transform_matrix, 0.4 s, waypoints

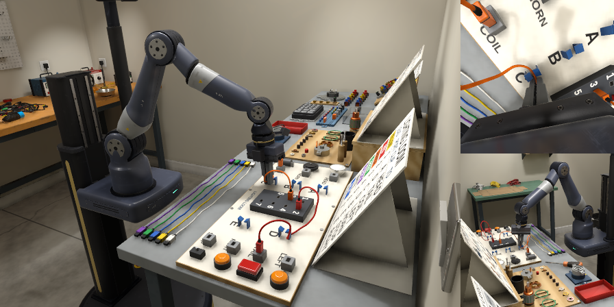R 552 97 35, 11 -2 -99, 97 -22 11, 2. Base. Camera 924 -781 511, -46 81 -37, 88 48 -6
matrix: 0.218 0.970 0.108 0.552 0.976 -0.217 -0.022 0.097 0.003 0.110 -0.994 0.035; gripper: 0.002
base: 0.000 0.000 0.000

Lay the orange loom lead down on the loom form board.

matrix: 0.214 0.971 0.110 0.545 0.977 -0.213 -0.024 0.097 0.000 0.113 -0.994 0.029; gripper: 0.000
